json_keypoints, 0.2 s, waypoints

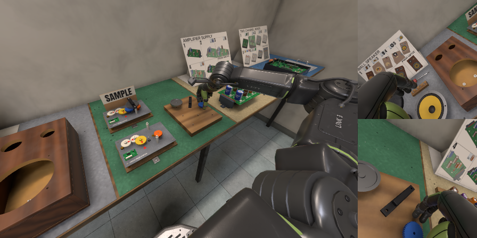R 478 -437 51, 0 0 -100, 92 -39 0, 50, tips 15 14 124, 24 79 125, 6 79 125, -10 40 66, -22 39 59. L 248 345 354, 0 0 -100, -100 0 0, 96, tips 15 12 123, 21 -106 124, 4 -106 125, -13 -107 122, -28 -104 102. Base. Head -33 42. Camera 89 -46 433, 62 -40 -67, -54 -84 0
{"right": {"points": [478.5, -437.2, 170.8, 446.1, -423.9, 50.8, 510.6, -451.1, 50.8], "thumb": [14.7, 14.1, 124.1], "index": [23.9, 78.9, 125.2], "middle": [5.8, 79.3, 125.4], "ring": [-9.6, 40.0, 65.7], "little": [-21.6, 39.5, 59.4]}, "left": {"points": [248.1, 345.2, 474.0, 190.3, 344.9, 353.8, 306.3, 345.2, 354.1], "thumb": [15.0, 12.0, 123.1], "index": [21.1, -105.6, 124.2], "middle": [4.0, -106.2, 125.3], "ring": [-12.6, -106.9, 121.5], "little": [-28.2, -104.4, 102.2]}, "base": [0.0, 0.0, 0.000], "head": [-0.575, 0.737]}

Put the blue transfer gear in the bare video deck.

{"right": {"points": [478.4, -437.5, 170.8, 448.9, -425.5, 50.8, 507.6, -449.6, 50.7], "thumb": [14.7, 19.1, 124.1], "index": [23.9, 73.9, 125.2], "middle": [5.8, 74.3, 125.4], "ring": [-9.7, 40.2, 65.3], "little": [-21.2, 39.5, 58.7]}, "left": {"points": [247.9, 345.4, 474.0, 190.1, 345.1, 353.9, 306.1, 345.3, 354.1]}, "base": [-0.1, -0.3, 0.000], "head": [-0.572, 0.737]}
